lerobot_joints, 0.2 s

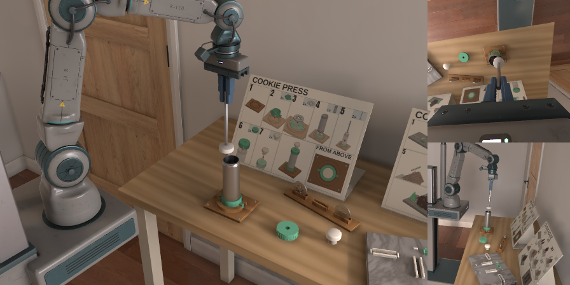R joints 15 8 -17 97 3 76 -36, 436 -219 351, -1 1 -100, -6 100 1, 9. Torso joints 556. Base. Camera -410 -952 887, 63 58 -52, 67 -74 -3
{"j1.pos": 15.2, "j2.pos": 8.2, "j3.pos": -16.9, "j4.pos": 97.0, "j5.pos": 2.5, "j6.pos": 75.8, "j7.pos": -35.9, "grip.pos": 8, "t1.pos": 555.7, "forward.pos": 0.0, "left.pos": 0.0, "turn_left.pos": 0.0}

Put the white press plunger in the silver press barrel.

{"j1.pos": 16.6, "j2.pos": 9.5, "j3.pos": -17.5, "j4.pos": 96.6, "j5.pos": 2.5, "j6.pos": 75.0, "j7.pos": -40.1, "grip.pos": 0, "t1.pos": 555.7, "forward.pos": 0.0, "left.pos": 0.0, "turn_left.pos": 0.0}
